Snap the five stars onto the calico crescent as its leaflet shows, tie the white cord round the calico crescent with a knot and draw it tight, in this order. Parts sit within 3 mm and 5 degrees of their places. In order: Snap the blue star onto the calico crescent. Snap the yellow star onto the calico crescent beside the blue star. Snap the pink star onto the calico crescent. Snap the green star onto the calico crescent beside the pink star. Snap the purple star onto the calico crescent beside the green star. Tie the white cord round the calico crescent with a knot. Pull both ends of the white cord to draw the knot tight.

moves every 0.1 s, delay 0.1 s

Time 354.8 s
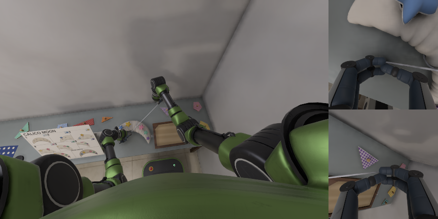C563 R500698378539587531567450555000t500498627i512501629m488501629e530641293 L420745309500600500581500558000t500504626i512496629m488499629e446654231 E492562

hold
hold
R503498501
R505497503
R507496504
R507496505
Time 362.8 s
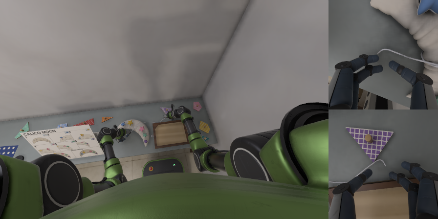C562 R514737357496595531600501509050t500467645i512548647m488520647e550653263 L419740311500600500581500558019t500522639i512480639m488492637e446654231 E492562

Lt500507504i500485503m500495505
Lt500504502i500489503m500494505
Li500492503m500494505
Li500493502
Li500494501
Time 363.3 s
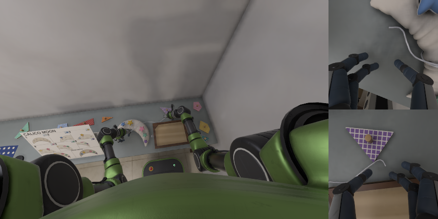C562 R514737357496595531600501509050t500467645i512548647m488520647e550653263 L419740311500600500581500558046t500534645i512458645m488483645e446654231 E492562

Li500496501
hold
hold
R500490499t500484501m500528500 L501490499t500515500m500471500
R500480499 L501480499
R500468498t500488500 L500469499501501500500
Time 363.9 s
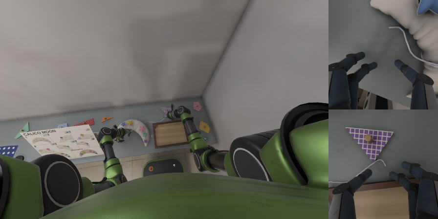C563 R514737357496595531600501509056t500463646i512548647m488525647e550653263 L419739311500600500581500558056t500537646i512452647m488475647e446654231 E492562

R499462496500499500500m500510499 L500463500501502500500t500505500
R498459491500496500500 L499459501503506501500
R495457485501493501500 L499457503506510502500
R493457477501489501500 L498458505509514503500
R491458469501485501500 L498461506511517504500
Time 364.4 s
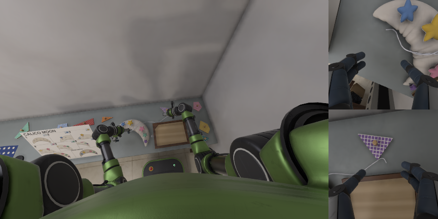C562 R513722355495595531599501513079t500451646i512548647m488547647e551654257 L418725311499600503584499554080t500549646i512452647m488452647e448653228 E492562

R489459465501483501500 L498464507512518504500
R489461464501483501500 L498466507512519504500
R490467469501485501500 L497470507511517504500
R492474476501488501500 L497475506509515503500
R495484486 L498483504506510502500
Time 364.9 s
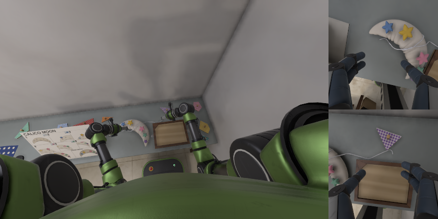C562 R509706342487594531594502534079t500451646i512548647m488548647e553654247 L417710315496598520595498531080t500549646i512452647m488452647e450653226 E492562

hold
hold
hold
hold
hold
